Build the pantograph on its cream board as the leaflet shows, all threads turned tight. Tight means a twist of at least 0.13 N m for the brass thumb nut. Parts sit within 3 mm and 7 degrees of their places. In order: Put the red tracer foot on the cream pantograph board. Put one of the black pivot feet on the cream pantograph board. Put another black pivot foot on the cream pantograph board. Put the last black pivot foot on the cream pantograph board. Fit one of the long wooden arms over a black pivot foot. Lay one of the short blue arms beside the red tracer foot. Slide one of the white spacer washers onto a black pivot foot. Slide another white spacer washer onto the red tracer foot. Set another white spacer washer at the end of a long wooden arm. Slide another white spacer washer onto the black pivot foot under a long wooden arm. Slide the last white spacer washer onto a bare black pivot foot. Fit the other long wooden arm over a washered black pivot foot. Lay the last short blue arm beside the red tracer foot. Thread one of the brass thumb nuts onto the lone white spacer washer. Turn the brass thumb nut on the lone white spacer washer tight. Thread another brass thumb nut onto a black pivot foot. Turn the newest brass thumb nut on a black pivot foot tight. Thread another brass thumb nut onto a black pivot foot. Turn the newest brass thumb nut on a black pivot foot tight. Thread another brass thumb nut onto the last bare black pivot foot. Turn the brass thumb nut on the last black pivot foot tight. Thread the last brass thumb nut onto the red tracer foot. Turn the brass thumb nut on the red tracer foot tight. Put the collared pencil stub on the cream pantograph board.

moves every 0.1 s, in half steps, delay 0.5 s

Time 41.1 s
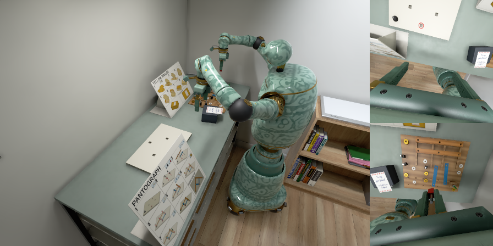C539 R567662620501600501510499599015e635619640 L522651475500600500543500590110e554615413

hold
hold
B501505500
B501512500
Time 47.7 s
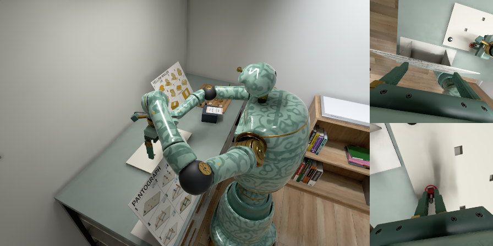C539 R481726467500600500410500543015e536653511 L474651396500600500543500590110e507615335

R502508499
R501504502
R501504502
R501508502
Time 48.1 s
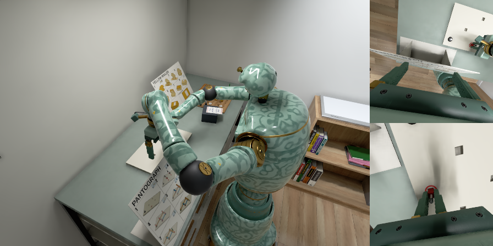C539 R481726467500600500410500543015e536653511 L474651396500600500543500590110e507615335

R501508502
R500506500
hold
hold
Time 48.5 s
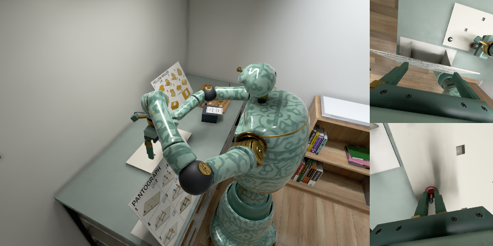C539 R481728467500600500410500543015e536654511 L474651396500600500543500590110e507615335

hold
R501504502500500500515
hold
hold
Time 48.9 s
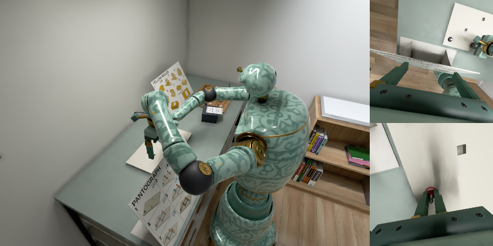C539 R481729467500600500410500543015e536655511 L474651396500600500543500590110e507615335

hold
R501490497
R502474499
R503448503500504500500
R506418513500508500500
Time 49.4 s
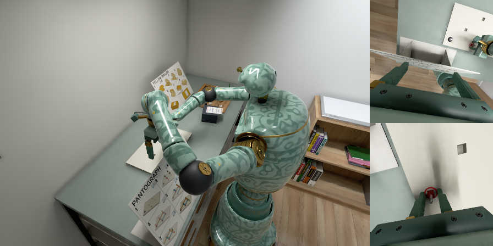C539 R481729467500600500410500543030e536655511 L474651396500600500543500590110e507615335

R517406532500520500500
R531410561500538500500e525452576
R544434587500554500500
R552462605500564500500
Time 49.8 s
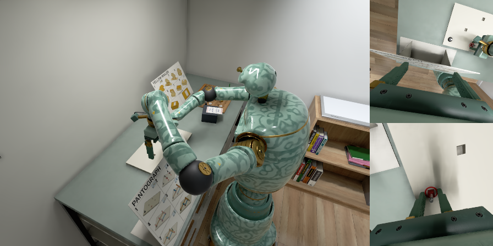C539 R481726467500600500410500543030e536652512 L474651396500600500543500590110e507615335

R558484611499568498500
R559496613499570498500
R556500612501570497500
R557502614501570497500
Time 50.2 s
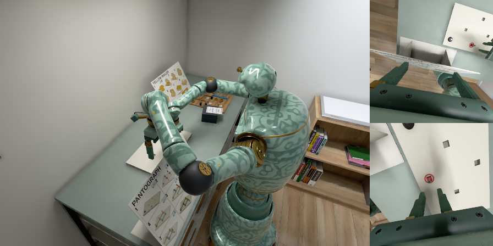C539 R485708476499600500420500560030e541642526 L474651396500600500543500590110e507615335

R556500612501570497500
R559500613499570498500
R558500611500570500500
R558500611502570499500
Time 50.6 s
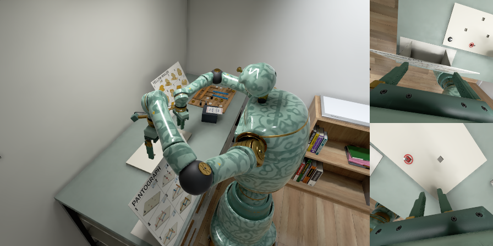C539 R496705499499600499458500591030e555641547 L474651396500600500543500590110e507615335

R558500611501570497500
R556500612499568498500
R556502612500568500500
R556500612502568499500
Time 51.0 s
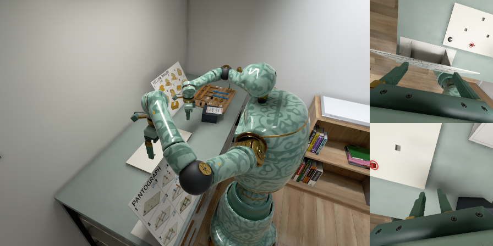C539 R508704522499600499507501600030e573643561 L474651396500600500543500590110e507615335

R556498610501568497500
R555498608501568497500
R556502610502570499500
R556508612502570499500
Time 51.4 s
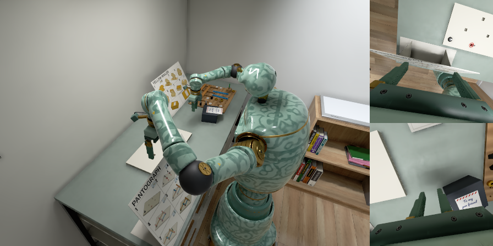C539 R520705545500600499554501584030e591644569 L474651396500600500543500590110e507615335

R551522603500564500500
R544542589500554500500
R532552563502538499500
R518544536502522499500
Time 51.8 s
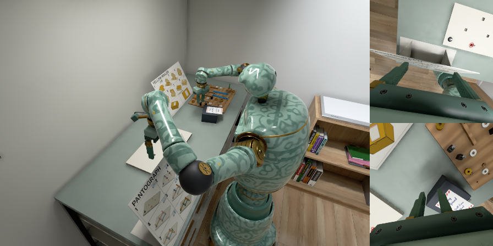C539 R531705569500600500588500547030e605645571 L474651396500600500543500590110e507615335

R507526515
R501510504503502501500
hold
R499498498500500500500
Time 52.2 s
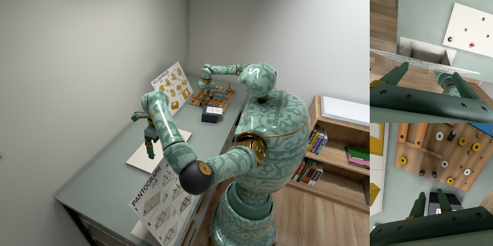C539 R542711589501600500600499506030e611648571 L474651396500600500543500590110e507615335

hold
hold
R500506500
R500512500500498500500
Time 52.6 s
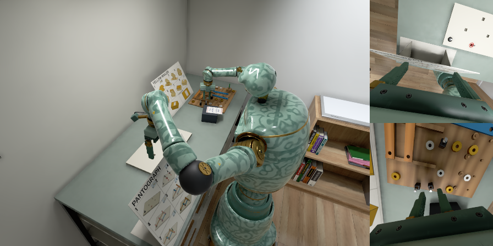C539 R543716592500600501600500499030e612649571 L474651396500600500543500590110e507615335

R499526498
R499536498500496500500
R500542500
R500538500
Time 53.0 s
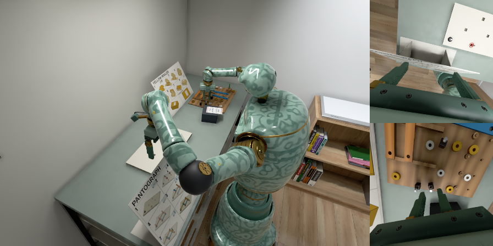C539 R543716592501600500600499499030e611650571 L474651396500600500543500590110e507615335

R500530500
R500518500
R500508500
hold
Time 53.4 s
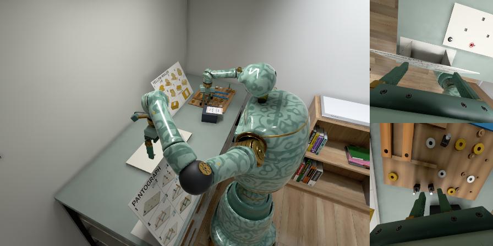C539 R543722592501600500600499501030e610652571 L474651396500600500543500590110e507615335

R502498499
R502498499502500499470
hold
hold
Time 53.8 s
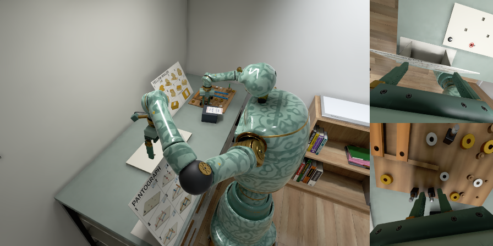C539 R543728592501600500600499501030e609654571 L474651396500600500543500590110e507615335

hold
hold
hold
R500488500
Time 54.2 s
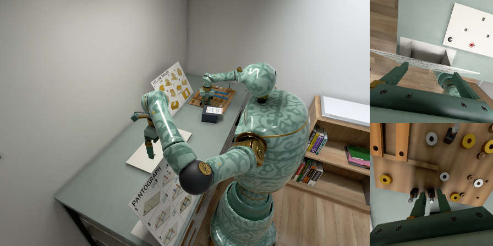C539 R543728592501600501600499501015e609654571 L474651396500600500543500590110e507615335

R500472500
R502448499
R501434497
R502442499
R500462500
R500482500
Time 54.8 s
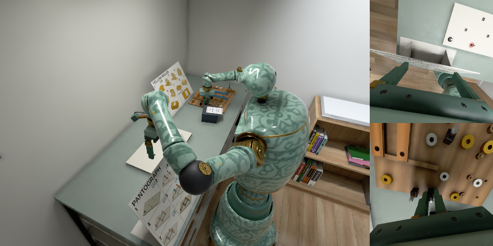C539 R543725592501600501600499501015e610653571 L474651396500600500543500590110e507615335

hold
hold
hold
Re500484500
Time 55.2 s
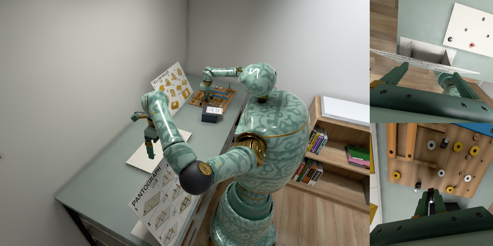C539 R543714592501600501600499501015e611649571 L474651396500600500543500590110e507615335

Re500476500
Re494472500
Re496472499
R500498500e497472499
Re497476499
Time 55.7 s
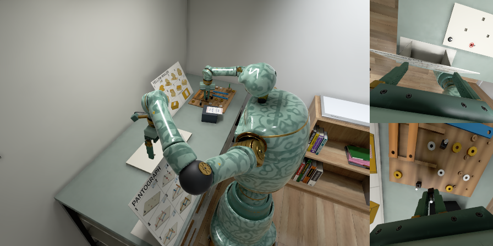C539 R543714592501600501600499501015e611648571 L474651396500600500543500590110e507615335

Re493472498
Re493474498
hold
hold
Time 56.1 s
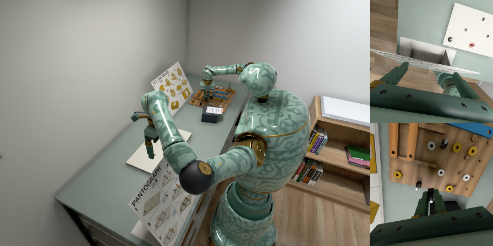C539 R543714592501600501600499501015e610642571 L474651396500600500543500590110e507615335

hold
hold
hold
R498484494
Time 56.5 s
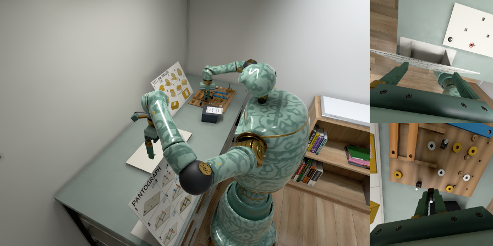C539 R543714592501600501600499501015e609638571 L474651396500600500543500590110e506615335

R492468488
R480450471500504500500
R464444449500508500500
R448456427500510500500
R439478411498510501500
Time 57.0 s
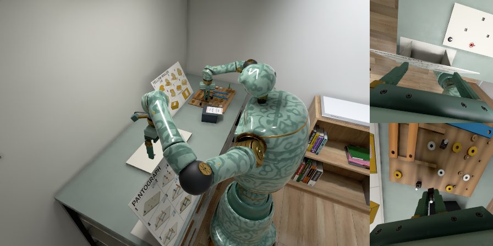C539 R542713592501600501600499501015e609637571 L474651396500600500543500590110e506615335

R433492406498512501500
R432498403498512501500
R432500403498512501500
R432500405501512502500
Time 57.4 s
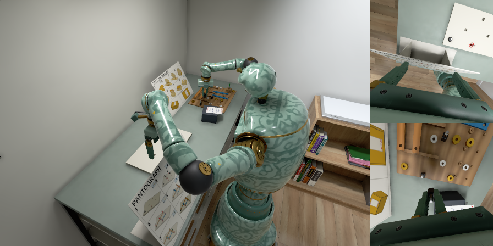C539 R535703582501600501600499496015e605633570 L474651396500600500543500590110e506615335

R432500405501514502500
R433502406498512501500
R433506406498512501500
R432514405501512502500
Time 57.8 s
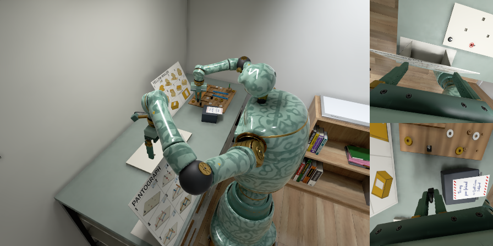C539 R521702562501600500599499488015e592632568 L474651396500600500543500590110e506615335

R432526405501512502500
R432534405499512503500
R433540406499512503500
R431542407501512502500
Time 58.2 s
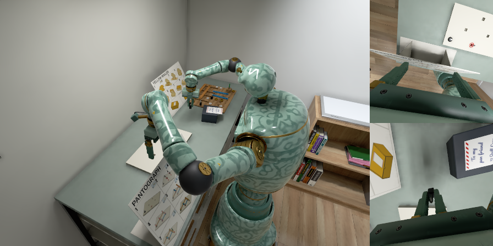C539 R506703542501600500598499478015e575632561 L474651396500600500543500590110e506615335

R431542407501512502500
R433540406501512502500
R437538412499512503500
R442532420499512503500
